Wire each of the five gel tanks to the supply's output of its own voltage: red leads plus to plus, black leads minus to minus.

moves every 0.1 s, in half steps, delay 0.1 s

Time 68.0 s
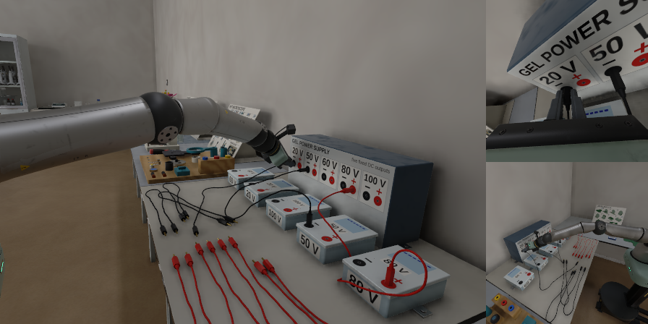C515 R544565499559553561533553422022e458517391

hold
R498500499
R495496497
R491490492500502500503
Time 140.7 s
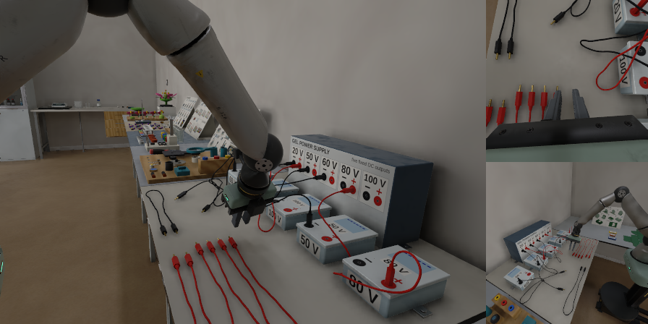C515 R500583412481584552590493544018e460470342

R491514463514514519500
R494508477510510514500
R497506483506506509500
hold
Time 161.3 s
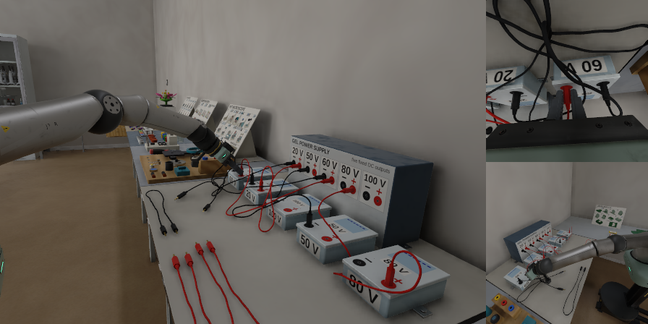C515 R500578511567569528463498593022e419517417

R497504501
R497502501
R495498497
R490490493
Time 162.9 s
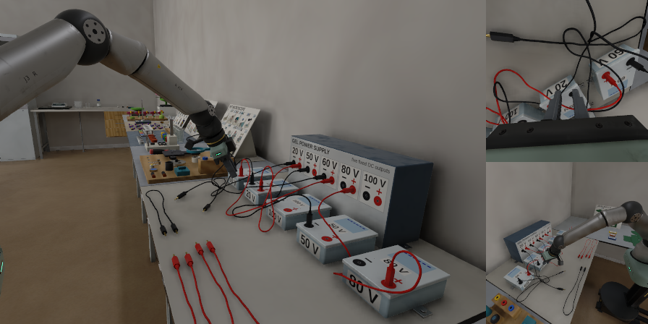C515 R495571478538589527500471596018e424477397

R496504433513520530500
R495508435512520529500
R493512435511518531500
R493512435511518531500
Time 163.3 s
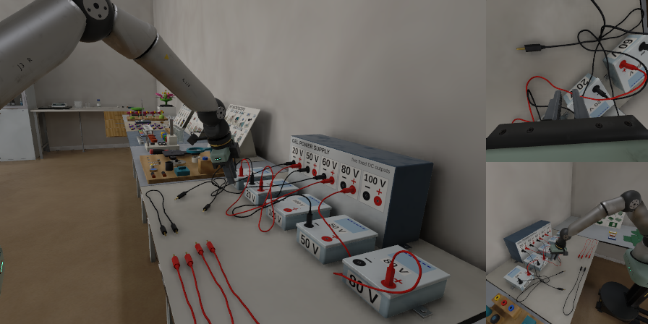C515 R493573463521592532522464591018e433469384

R493512435511518531500e550482435
R493512435512518529500e550486432
R494514433512518529500
R493512435512518532500
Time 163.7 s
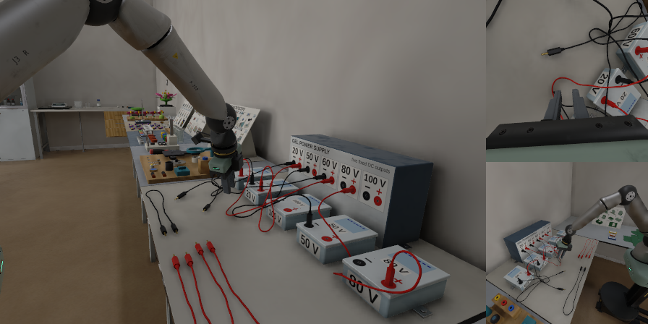C515 R492575449505592538543463583018e443466370

R493512435512518532500
R494512433512518529500
R491512437512518529500
R493514435512518529500
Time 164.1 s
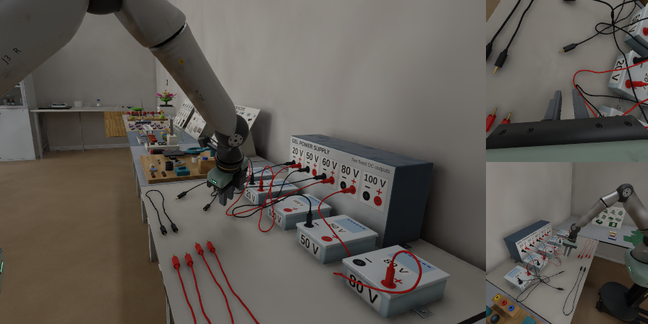C515 R490578434490588547562468572018e451466355

R491514434512518532500
R491512434512518532500
R493512435512518529500
R493514435512518529500
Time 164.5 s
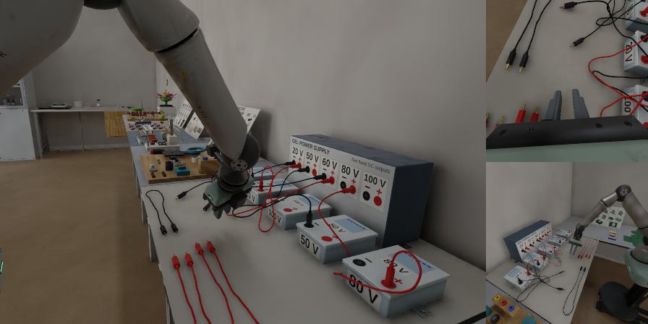C515 R488581420478579557578478559018e458468341

R493512435512518529500
R491512437512518529500
R493510442511516527500
R496510452509514523500
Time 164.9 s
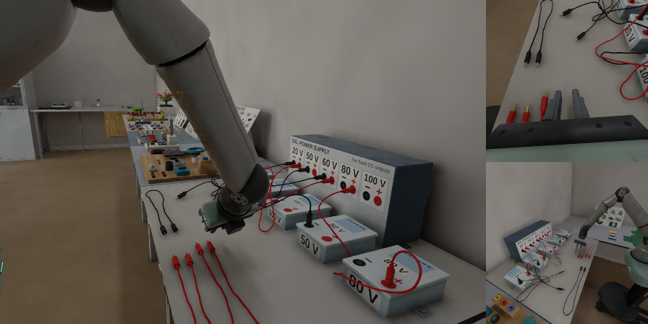C515 R486583406471568568588492546018e463472327

R496508466506510516500
R497504479503506509500
hold
hold
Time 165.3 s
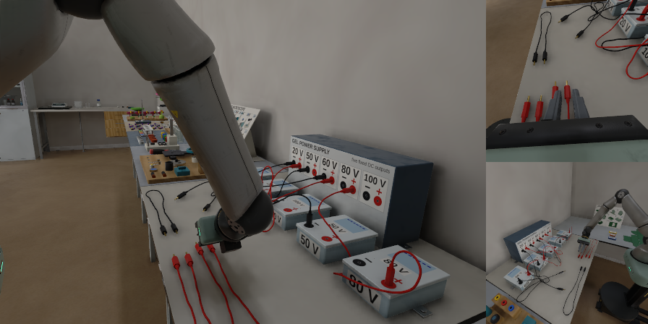C515 R485585399469561573592500539018e464474322

hold
R498504506
R497510512
R493516522
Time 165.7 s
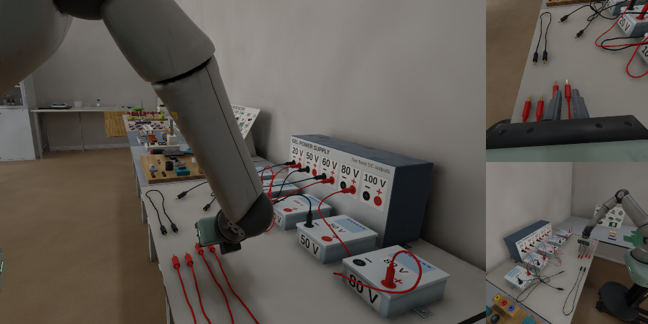C515 R485585400469562572592500540018e465475323

R491522525
R491524521
R496524514
R498518506
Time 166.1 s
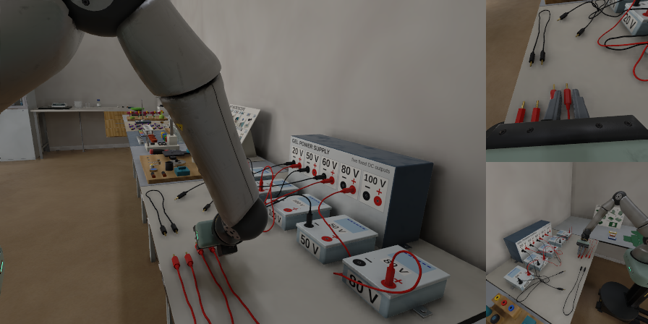C515 R483590404469562572592500540018e468479325

R499512502
hold
hold
R500500500500500500481
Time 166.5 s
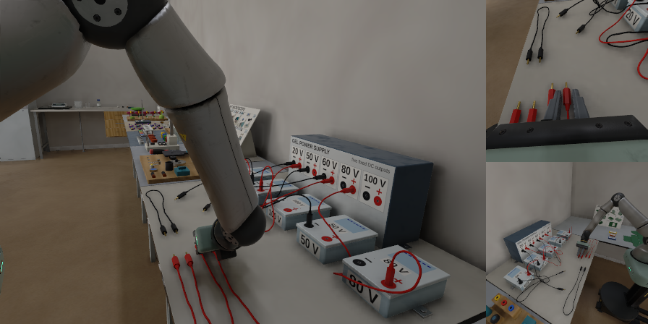C515 R483592405469562572592500540018e468480325

hold
hold
hold
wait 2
R500492500
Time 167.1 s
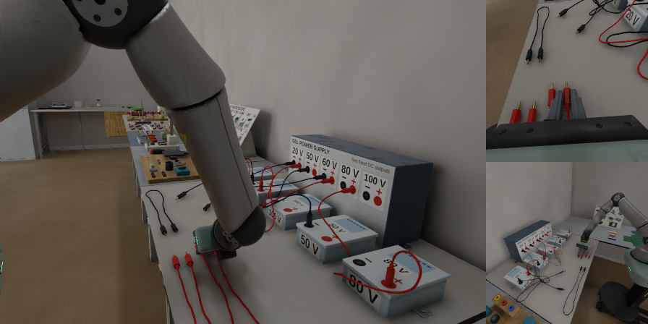C515 R483592405469562572592500540012e469480325

R502482501499502502500
R509470508499506502500
R518458517502512501500
R526446527502522501500
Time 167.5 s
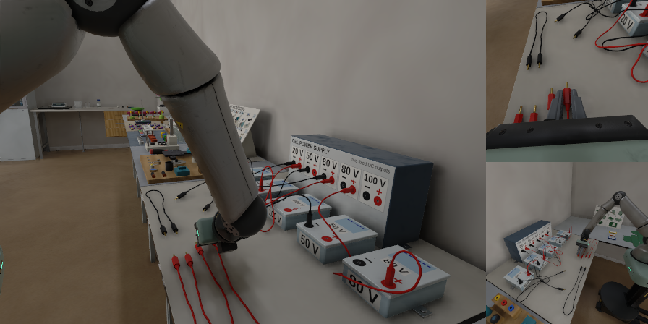C515 R485586407472561574594501535012e466476326

R535438535501528503500
R541438544502532504500
R544438546502536504500
R545438544502538504500
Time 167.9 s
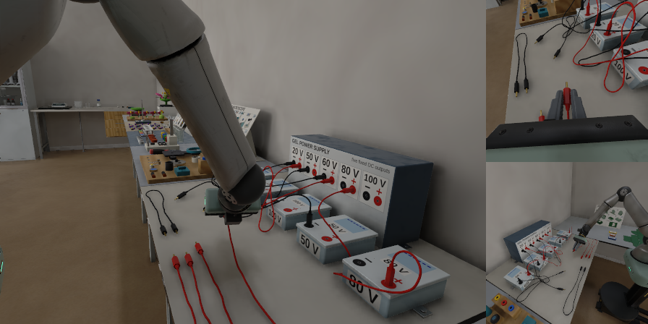C515 R494572416489560579599503511012e459468327

R547438545503538502500
R548440544501538503500
R545438544501536503500
R545440544502536504500e478480514
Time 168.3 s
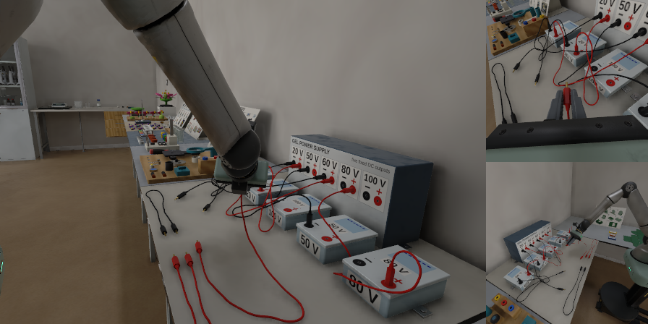C515 R504558426510559580598506483012e453461331

R548448544502538504500
R553458550501538503500
R555470555501536503500
R562482558502536501500e514518540
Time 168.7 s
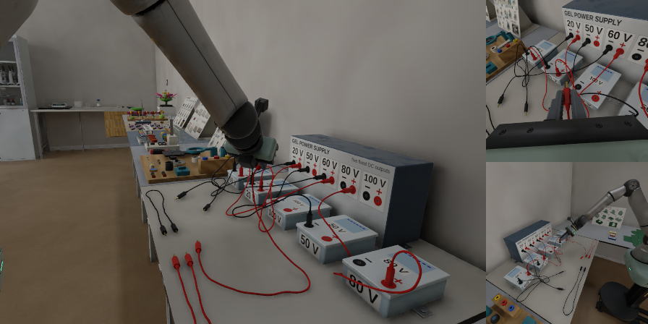C515 R516549437531559575589509456012e451460337

R564492559502538501500e507520565
R563500561502538504500e487514599
R563504561502538504500e469514623
R561510560501538503500e462524633
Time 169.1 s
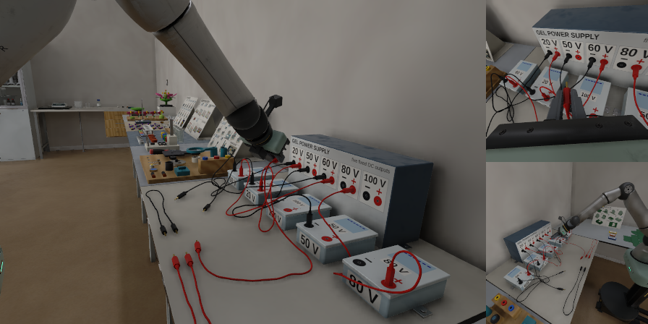C515 R529549450549559564573513433012e450465356

R556524556499538502500
R552538556500536500500
R546546554502534501500
R543546548500530500500
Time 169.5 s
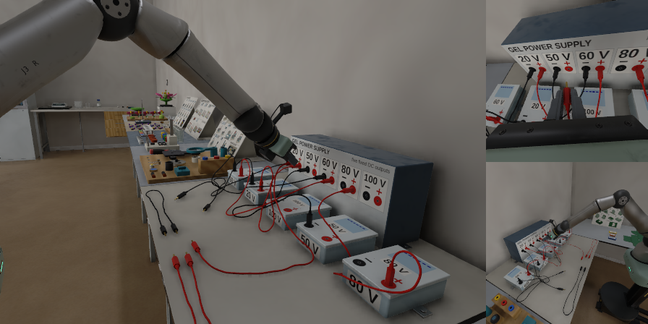C515 R540556462562561549552515416012e445476381

R540544538500524500500
R534536528500514500500
R529526517
R521516509501502498500
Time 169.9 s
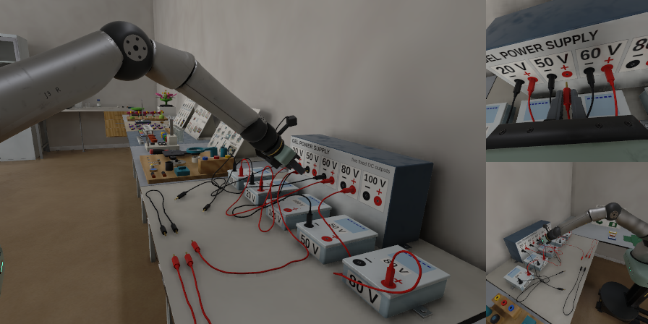C515 R548564469568561541541515410012e448490389

R513510506
hold
hold
hold
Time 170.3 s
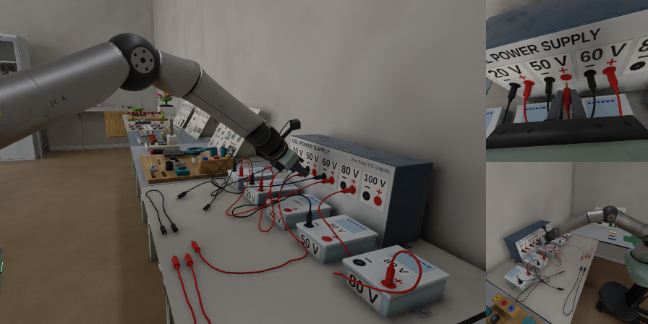C515 R550565469568560541541515410012e449492390

hold
R505498503
R511496505499502502500
R514498504
R511500505
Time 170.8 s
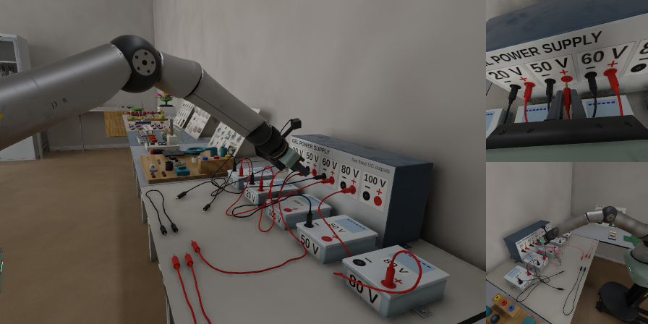C515 R551565470568561540540515410012e451494389

R508500506
R508498503
R506500502
hold
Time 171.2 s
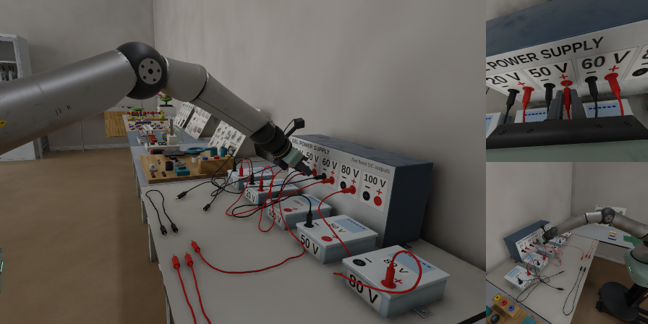C515 R553565471568561540540515410012e453496389

hold
R507500504
R513500506
R516498505
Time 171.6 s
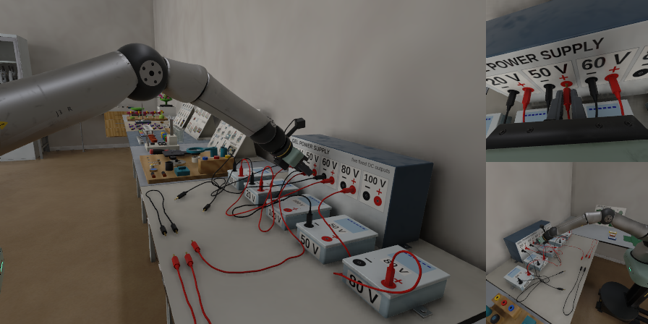C515 R554565471568562540540515410012e454498388

R516498505501500498500
R520496506
R523496505
hold
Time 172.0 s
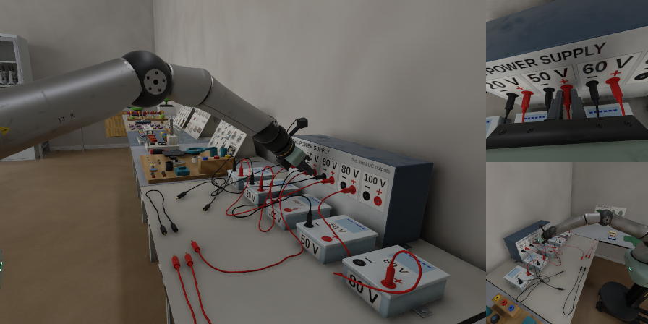C515 R556565472567562540540515410012e456501388

hold
R504496501
R497498498
R497500498
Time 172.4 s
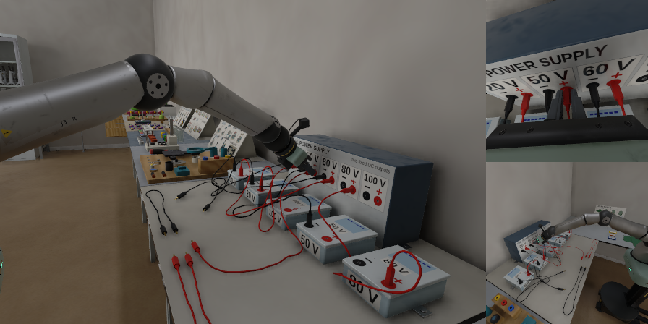C515 R556565472568562540540515410012e455500388

R497498498
hold
hold
R497498498500500500510
R497498498500500500506
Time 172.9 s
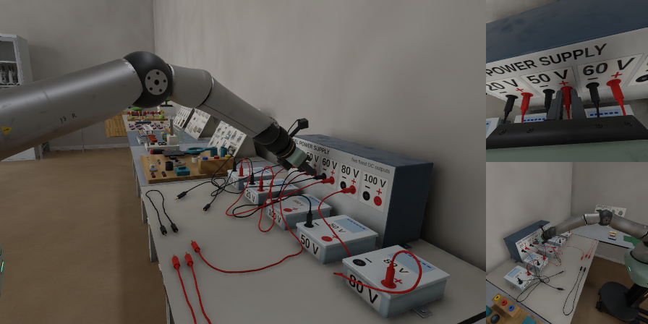C515 R556565472568561541540515410012e455499388

hold
hold
R498500499
R493494496
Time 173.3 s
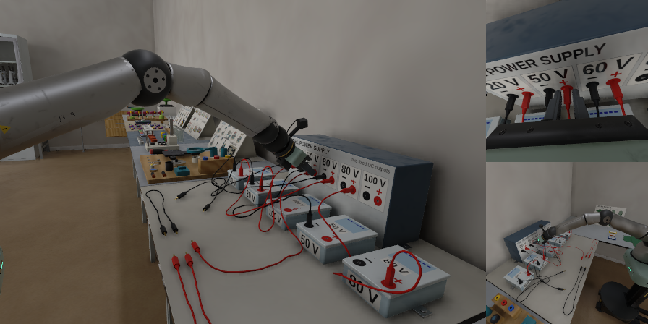C515 R555565472568561541540515410018e454499388

R483486489500498500500
R471478478498494499500
R462468467498488499503
R452464456498480499500
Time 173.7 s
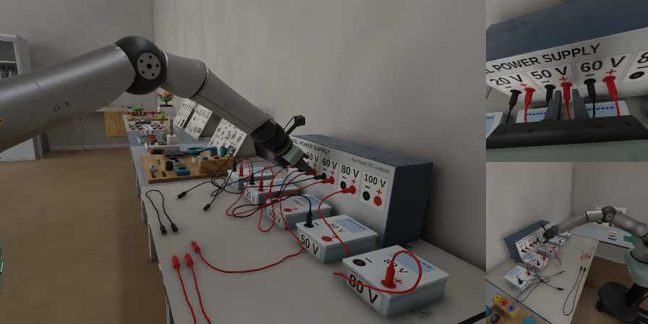C515 R551561468567561543543515411018e450487385

R448462444498472499500
R444464439499466497500
R442468435498464496500
R437478436498462496500
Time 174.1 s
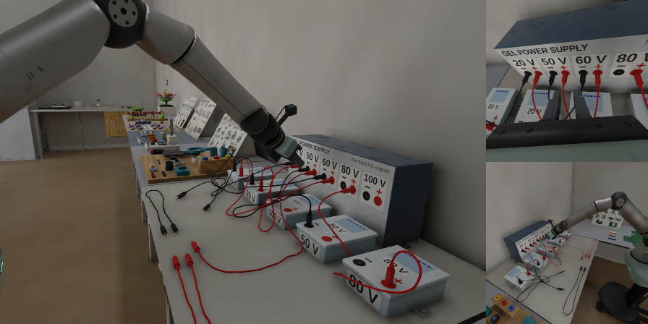C515 R539553456558560556562513422021e448469368

R437488436499462497500
R435496435498462499500
R434504437499462497500
R437508436501462496500e509488410
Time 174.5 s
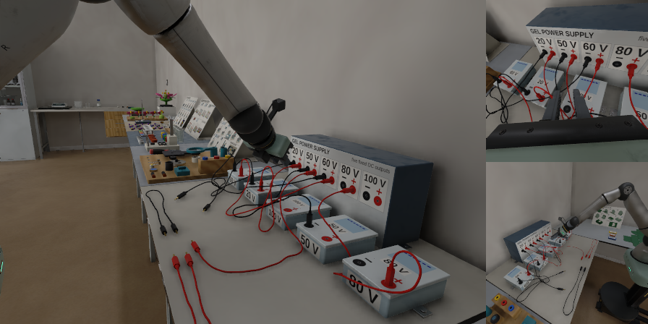C515 R525551441542559569581510442021e453463342

R432522440499460497500e498488441
R437536439498462499500e499494458
R442544442498462496500
R444548446498462496500
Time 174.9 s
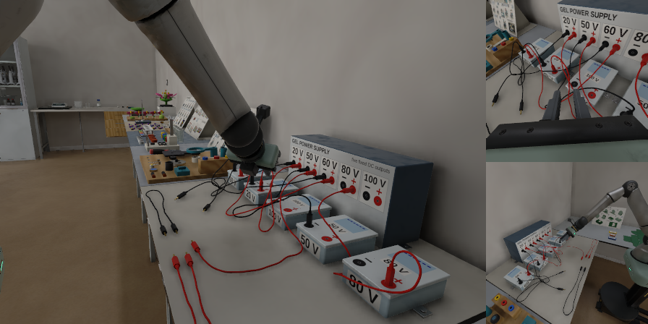C515 R511556428522559578594507467021e453461331

R445552445499462497500
R445552445499462497500
R444552444499462497500
R444550444498462496500
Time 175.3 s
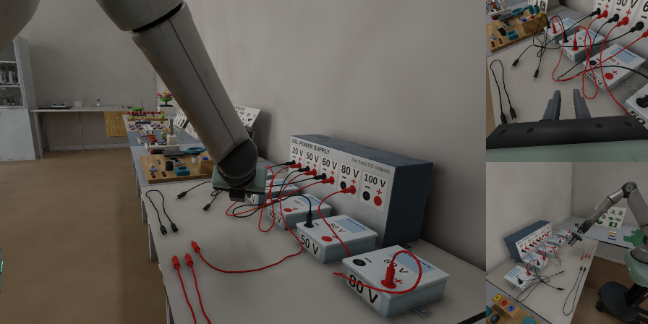C515 R498567416501559581600504495021e456465326

R447552443498464496500
R447550443498464496500
R447548446498464499500
R453542455498468499500
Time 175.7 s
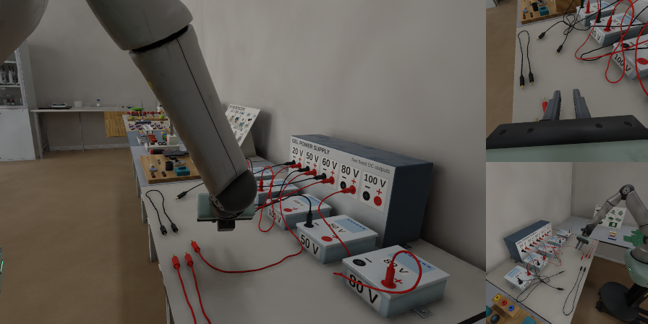C515 R486578403481561577597501523021e460469323

R467532464499476497500
R478520476498484499500
R489512488498492499500
hold
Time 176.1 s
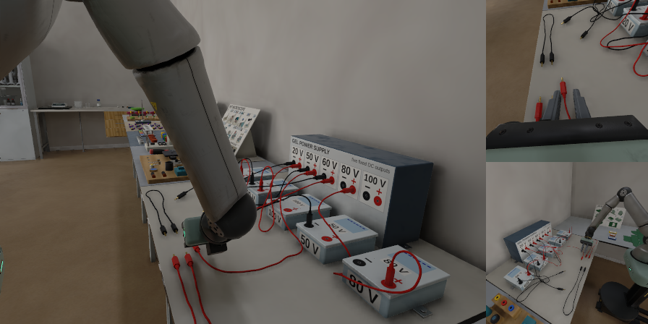C515 R479584396470561573592500538021e462471322

hold
hold
R496502507500498500500
R492508516
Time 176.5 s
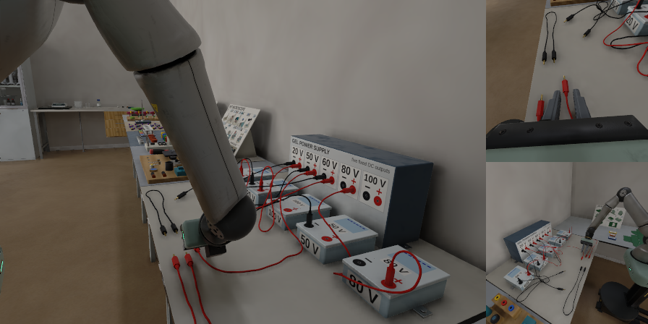C515 R479585396469562573592500539021e462471322

R485514531500496500500
R478520536500492500500
R483524529
R491524518500496500500
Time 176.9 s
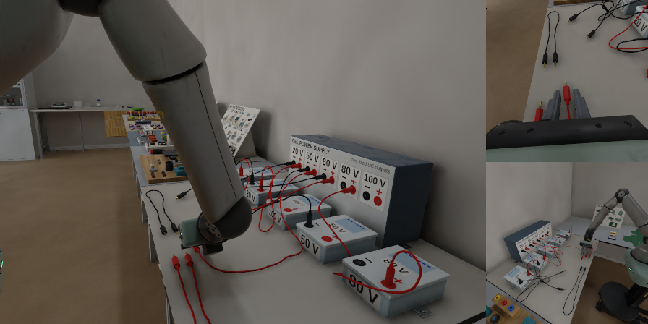C515 R475588403466561571590500543021e465475326

R497518508
R499512502
R500506500
R500502500
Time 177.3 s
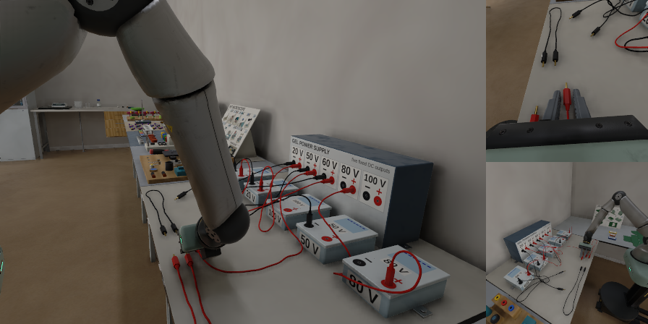C515 R474592404465561571590500544021e467478327

hold
R500500500500500500478
R500500500
hold
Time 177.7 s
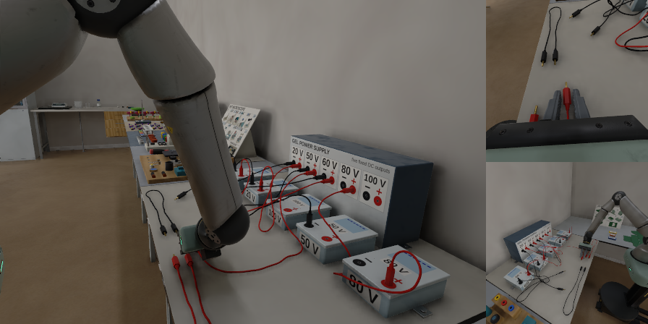C515 R474592404465561571590500544012e467478327

hold
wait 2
R500492500
R503484499498500499500
R510476499496498495500
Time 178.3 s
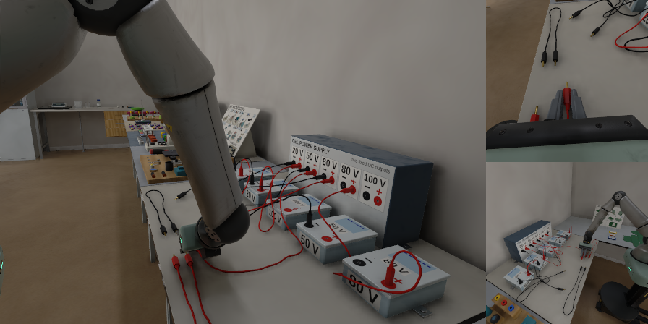C515 R475590404466562571590500544012e466476327

R517472499492494490500
R530474498488488482500
R541478496484486477500
R548480496481484475500
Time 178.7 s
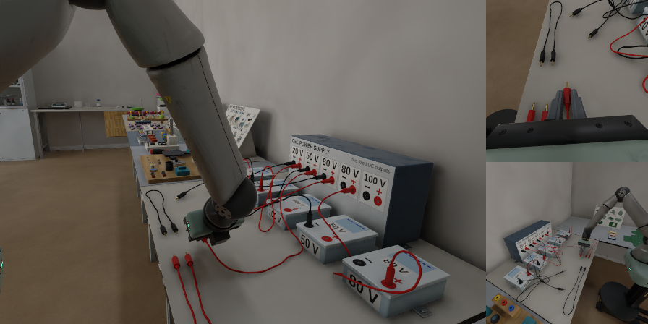C515 R481585404469572562586493551012e460469333

R551482495480484472500
R551484495481484471500
R552482494481482471500
R551482495480482472500
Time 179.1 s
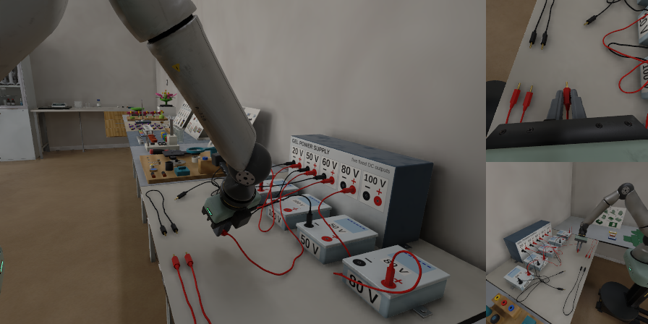C515 R492581402478586547576484563012e454464342

R553484496480484472500
R552484494478484471500
R552484494479482470500
R551484495481482471500
